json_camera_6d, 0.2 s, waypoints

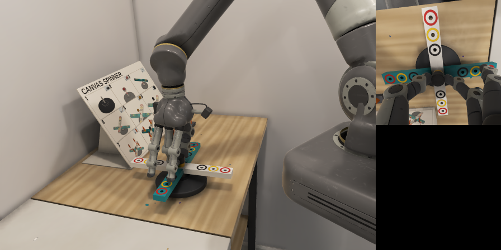R -24 85 870, 7 92 39, -47 38 -80, 25, tips 0 -27 176, 30 99 175, 0 22 178, -30 98 175. Base. Camera 508, -6 -92 -39
{"arm": {"position": [-0.024, 0.085, 0.870], "rotation": [0.882, 0.123, -0.455, -0.466, 0.377, -0.801], "gripper": 0.025, "thumb": [0.000, -0.027, 0.176], "index": [0.030, 0.099, 0.175], "middle": [0.000, 0.022, 0.178], "ring": [-0.030, 0.098, 0.175]}, "base": [0.000, 0.000, 0.000]}

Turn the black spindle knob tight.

{"arm": {"position": [-0.025, 0.084, 0.870], "rotation": [0.574, 0.277, -0.770, -0.815, 0.278, -0.508], "gripper": 0.011, "thumb": [0.000, -0.017, 0.173], "index": [0.030, 0.099, 0.175], "middle": [0.000, 0.009, 0.173], "ring": [-0.030, 0.098, 0.176]}, "base": [0.000, 0.000, 0.000]}
